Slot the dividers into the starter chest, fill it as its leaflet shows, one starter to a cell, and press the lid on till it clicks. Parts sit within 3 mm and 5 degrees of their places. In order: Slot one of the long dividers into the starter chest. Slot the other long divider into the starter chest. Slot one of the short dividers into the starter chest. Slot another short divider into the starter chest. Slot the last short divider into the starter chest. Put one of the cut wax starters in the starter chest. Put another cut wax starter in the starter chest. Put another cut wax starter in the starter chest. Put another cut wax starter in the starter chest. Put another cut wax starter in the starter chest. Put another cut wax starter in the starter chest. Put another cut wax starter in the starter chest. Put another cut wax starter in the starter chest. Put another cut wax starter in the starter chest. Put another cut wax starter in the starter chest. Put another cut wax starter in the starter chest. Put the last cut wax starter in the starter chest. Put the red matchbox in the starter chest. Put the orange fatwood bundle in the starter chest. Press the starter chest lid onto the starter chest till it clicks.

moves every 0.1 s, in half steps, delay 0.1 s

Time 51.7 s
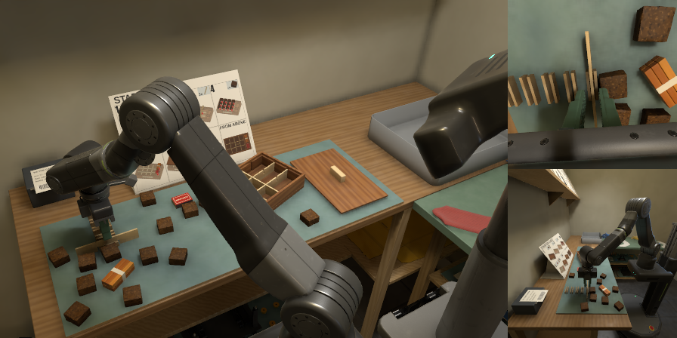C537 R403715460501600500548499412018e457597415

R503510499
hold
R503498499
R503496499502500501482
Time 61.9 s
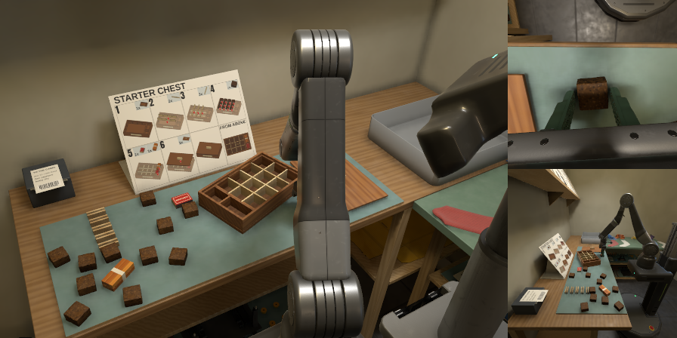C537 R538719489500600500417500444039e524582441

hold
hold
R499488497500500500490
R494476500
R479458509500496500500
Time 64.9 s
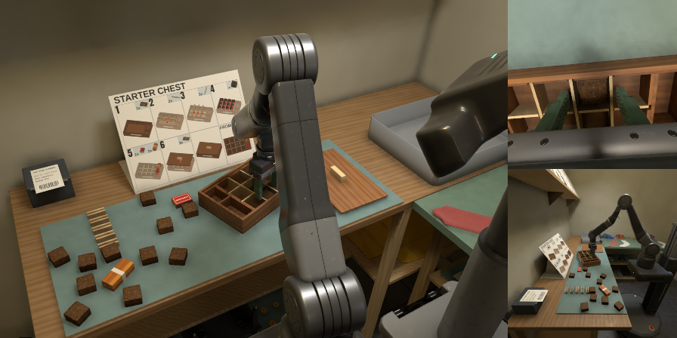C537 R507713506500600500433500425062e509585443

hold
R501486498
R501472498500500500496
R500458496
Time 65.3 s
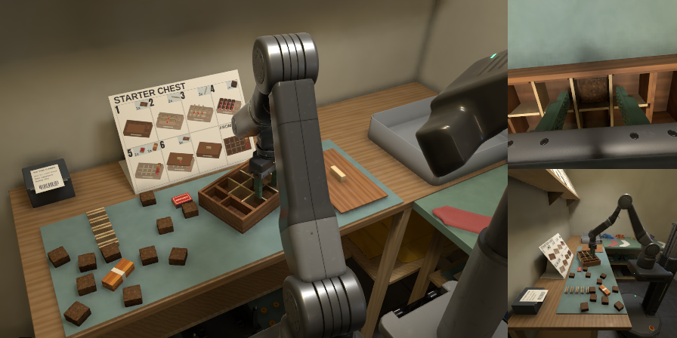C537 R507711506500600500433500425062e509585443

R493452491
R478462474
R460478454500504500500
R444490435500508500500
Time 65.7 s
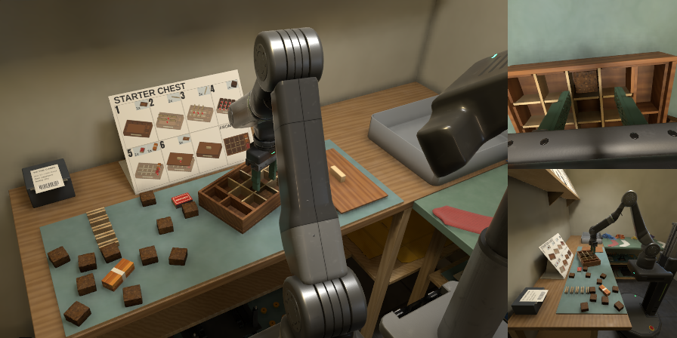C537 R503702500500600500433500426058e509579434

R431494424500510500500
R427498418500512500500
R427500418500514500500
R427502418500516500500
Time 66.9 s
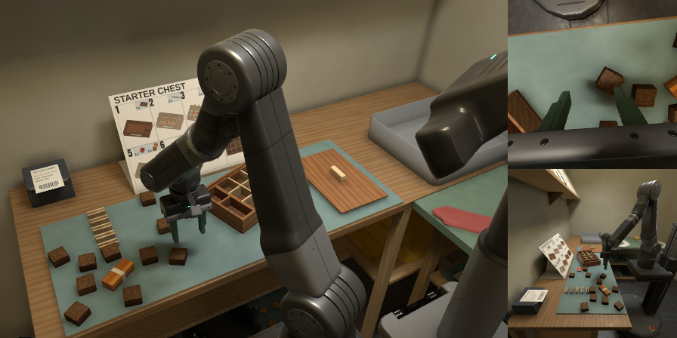C537 R454705448500600501410501456058e489572404

R426508420497518501500
R426508420497516501500
R428510420500514500500
R434510427500512500500
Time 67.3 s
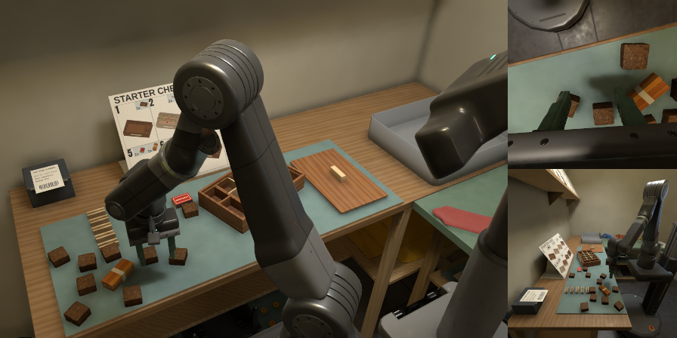C537 R438707430501600501406501467058e481574396

R441508436499508502500
R457506455499506502500
R476504473
R490500487
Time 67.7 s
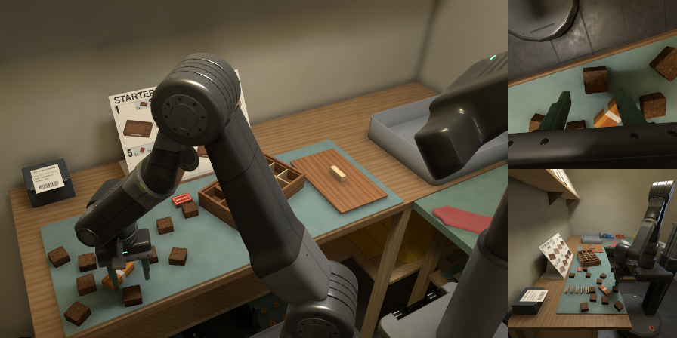C537 R428708419501600501404501472058e476576391

hold
hold
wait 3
R505500504
hold
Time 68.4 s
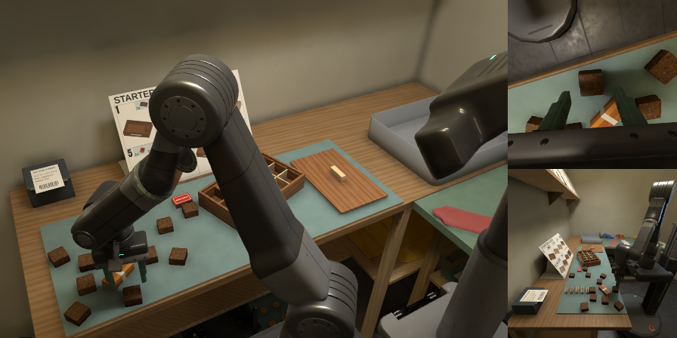C537 R427708419501600500404501472058e476576390

hold
hold
R504510501
R504522501
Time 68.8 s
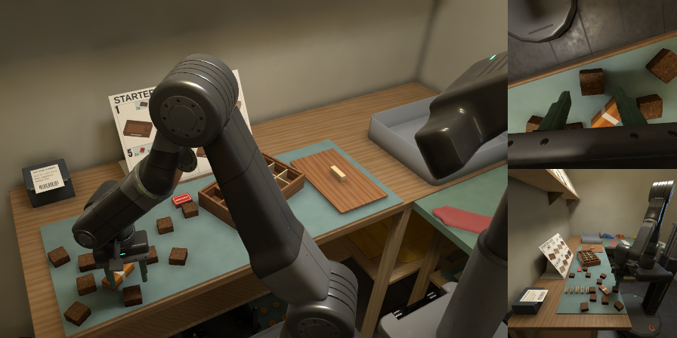C537 R428708419501600500404501472058e476576391

R504536501
R502544501499502502500
R502538501
R503522499500500500500
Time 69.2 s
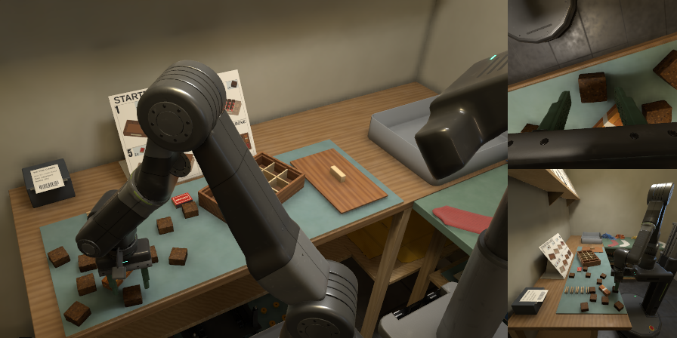C537 R428716420500600500404500472058e470580392

R503508499
hold
R502500501500500500474
hold
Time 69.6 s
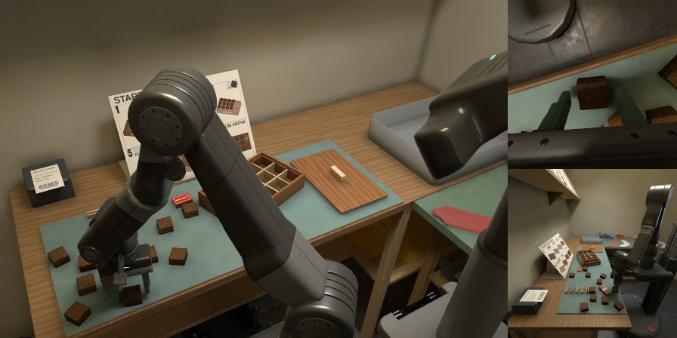C537 R428719420500600500404500472058e468581393

hold
hold
hold
hold
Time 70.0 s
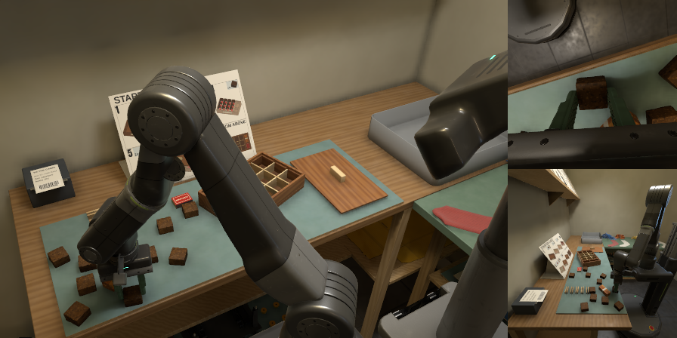C537 R428719420501600500404501472039e468581393

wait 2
R504486500500500500490
R506474502
R513456511499498502500
R523444524500496500500
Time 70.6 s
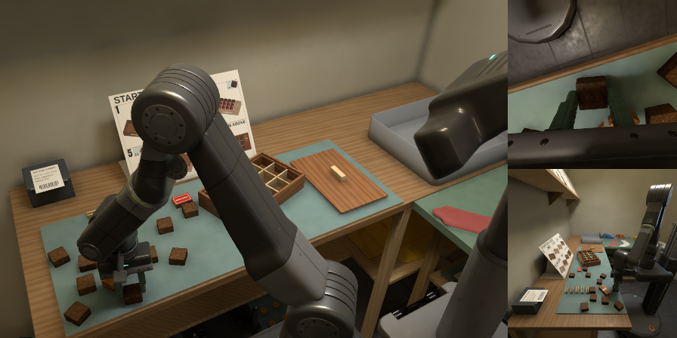C537 R428717420501600500404501472039e470580393

R542442542500492500500
R557450558500490500500
R566462568500488500500
R568472574501486498500
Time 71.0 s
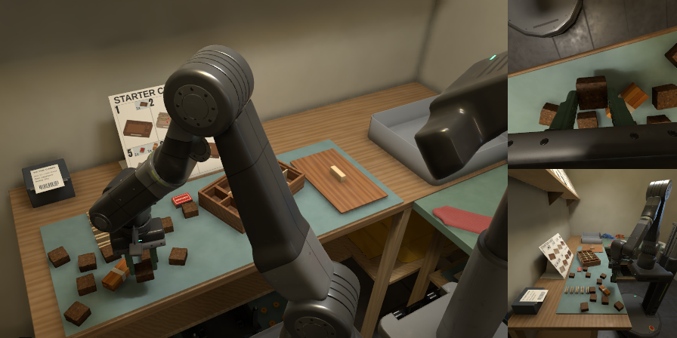C537 R438704431500600499406500466039e485572396

R569482576501484498500
R572488575503484499500
R572492575502482501500
R572494575500480500500
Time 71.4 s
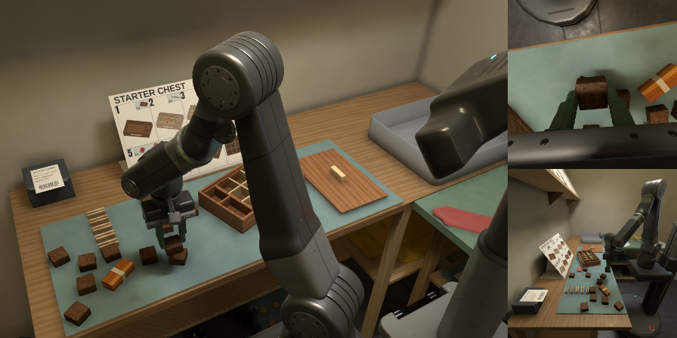C537 R453700447500600500411500455039e493571403

R571496577501480498500
R571500577503480499500
R572502575503482499500
R572504575501482498500
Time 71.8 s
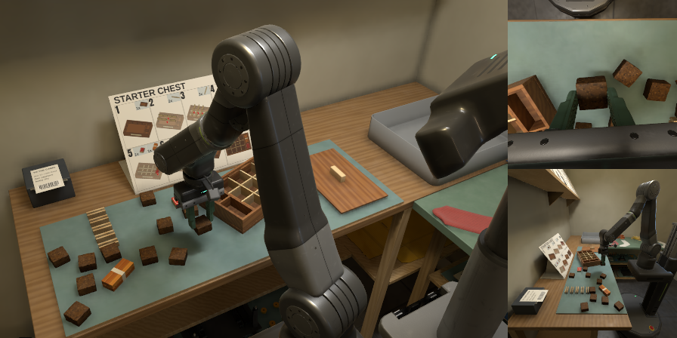C537 R469700464500600500418500442039e498571412

R571506577501482498500
R571506577502482501500
R572508575502484501500
R568510574501486498500
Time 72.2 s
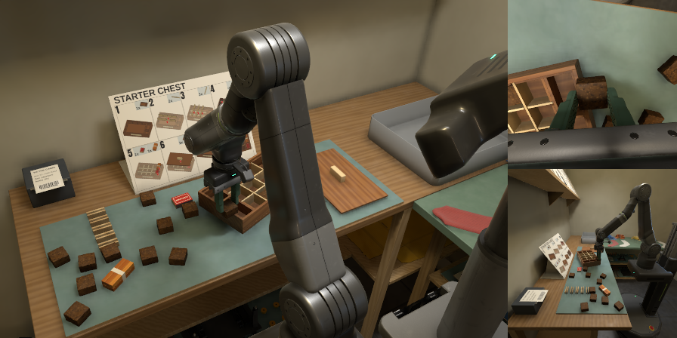C537 R482701478500600500426499433039e501573419

R562508567501488498500
R554508555501490498500
R537506538503494499500
R521504523502496501500
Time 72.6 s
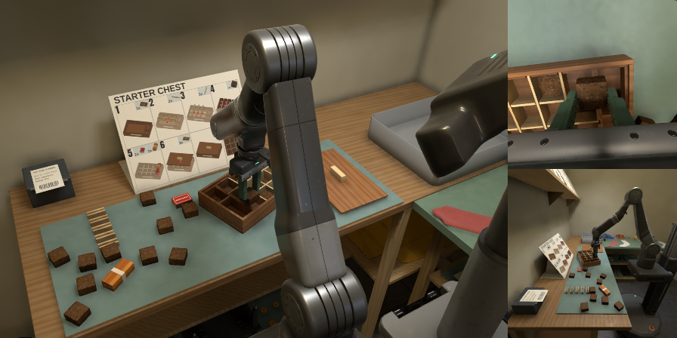C537 R497704494500600499433500426039e506578431

R510500508
R504500501
hold
hold
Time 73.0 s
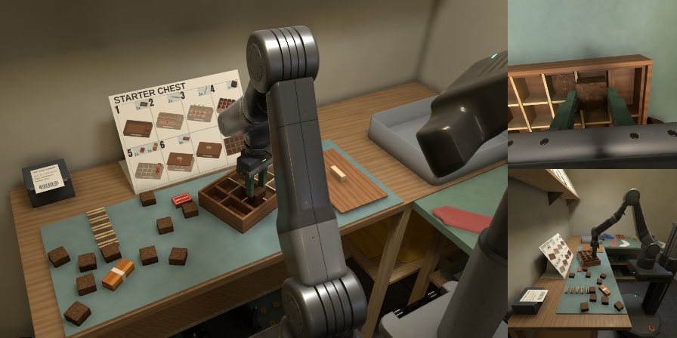C537 R499704496500600500434500425039e507579432

hold
hold
R497498497
R498498495
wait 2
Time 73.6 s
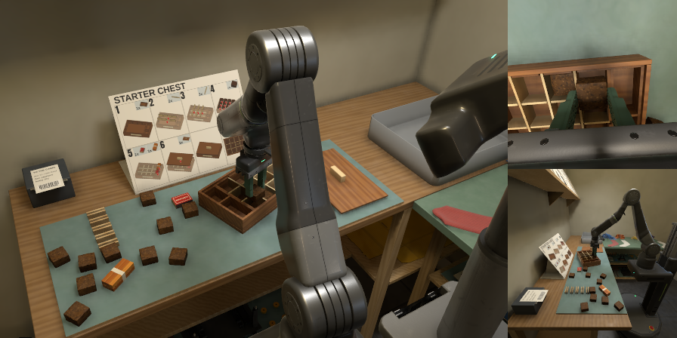C537 R499704496500600500434500425039e507578432

hold
R498506499
R498516499
R501526498
R501532496
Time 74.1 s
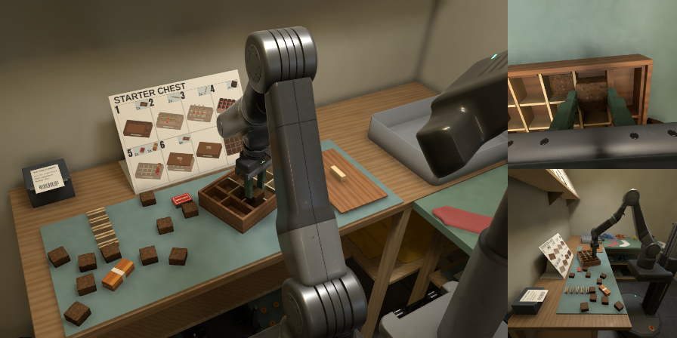C537 R498706496500600500434500425039e506579433

R501526498
R501516498500500500523
R501506498
hold
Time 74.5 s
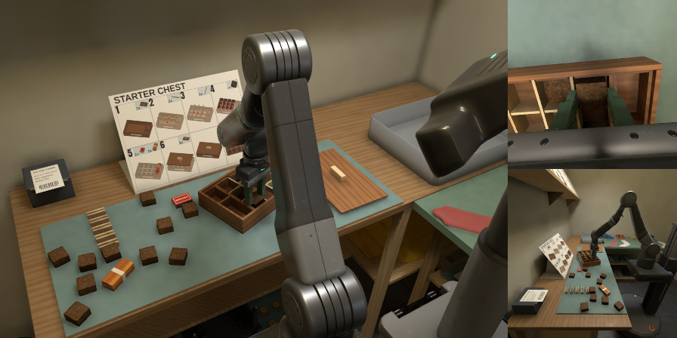C537 R499712496500600500434500425039e505582437

hold
hold
hold
hold
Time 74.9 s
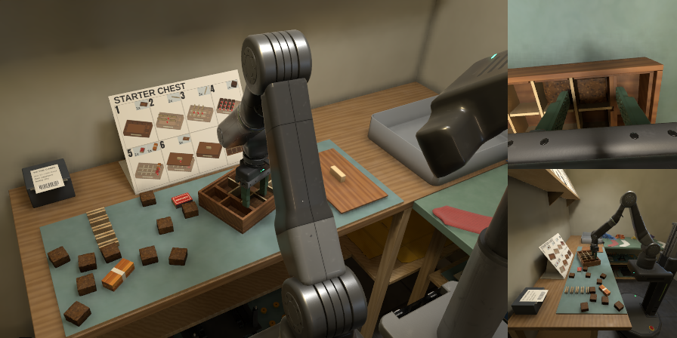C537 R499712496500600500434500425062e505582437

hold
R501488498500500500496
R499478497
R493470491
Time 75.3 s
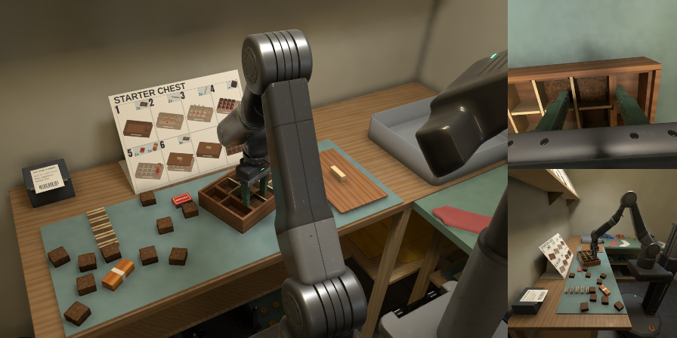C537 R499710496500600500434500425062e505581436

R483466483500496500500
R466472465500490500500
R449484450500486500500
R437494437500480500500
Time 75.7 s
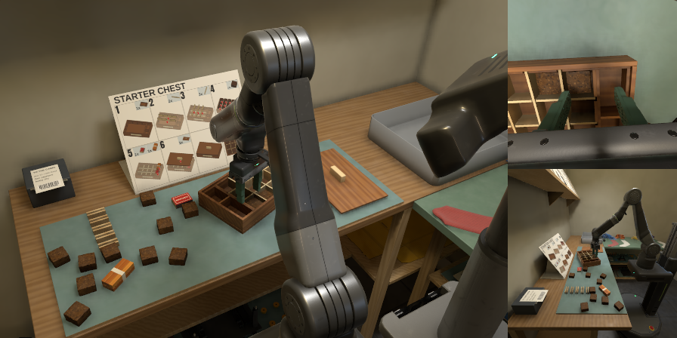C537 R493704491500600500438500422058e505578430

R431496430500476500500
R429500428500472500500
R429502429500470500500
R429504429500470500500
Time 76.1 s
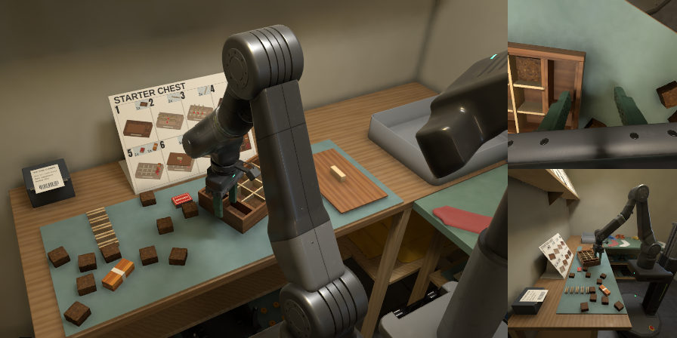C537 R477704476501600500454500411058e499575421

R429506429499470502500
R429508429499470502500
R430510432499472502500
R438510437499474502500
